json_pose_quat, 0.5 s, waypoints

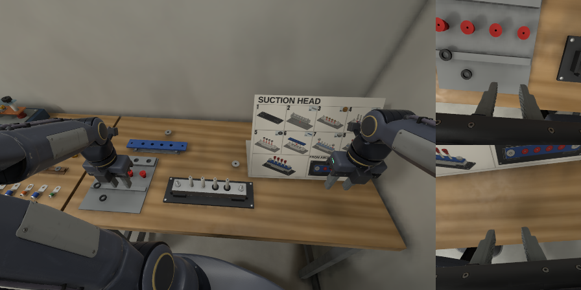R 438 -183 141, 0 0 -100, 29 -96 0, 40. L 245 427 89, 0 -1 -100, 29 -96 1, 33. Base. Camera 45 29 632, 63 24 -74, 36 -93 0
{"right": {"position": [0.438, -0.183, 0.141], "rotation": [0.001, -0.989, -0.149, -0.002], "gripper": 0.040}, "left": {"position": [0.245, 0.427, 0.089], "rotation": [0.003, 0.989, 0.146, 0.001], "gripper": 0.033}, "base": [0.000, 0.000, 0.000]}

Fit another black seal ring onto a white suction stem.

{"right": {"position": [0.439, -0.183, 0.141]}, "left": {"position": [0.206, 0.513, 0.043], "rotation": [-0.001, 0.989, 0.146, 0.000]}}
